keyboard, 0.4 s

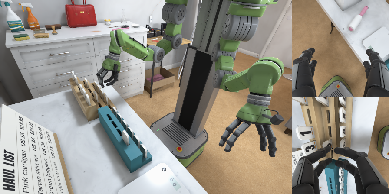R -190 470 732, -26 95 -18, 78 32 54, 8, tips 18 -31 147, 18 -7 134, -18 -7 135, -18 -31 147. L 359 424 309, -8 88 -47, -100 -8 4, 126, tips 18 74 147, 18 -74 147, -18 -74 147, -18 74 147. Base. Camera 611, 3 60 80, 100 -6 0

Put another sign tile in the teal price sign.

R> f7 w1
